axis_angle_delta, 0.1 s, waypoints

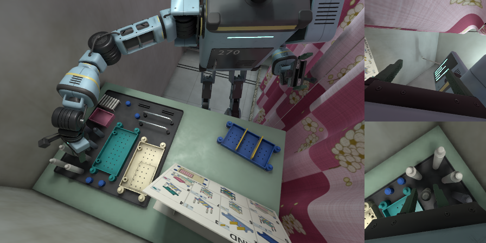R 555 -676 79, 32 -28 -91, -62 -79 2, 40. L 253 223 224, 55 -24 80, -81 9 58, 110. Base. Camera 741 -231 741, -46 -4 -89, -2 100 -3

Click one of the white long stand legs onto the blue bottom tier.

right position: 0.0 0.0 -1.1; rotation: 0.55 0.60 0.59 0.8
left position: 0.0 -0.1 0.0; rotation: -0.83 -0.14 -0.54 0.3
base: 0.0 0.0 0.0
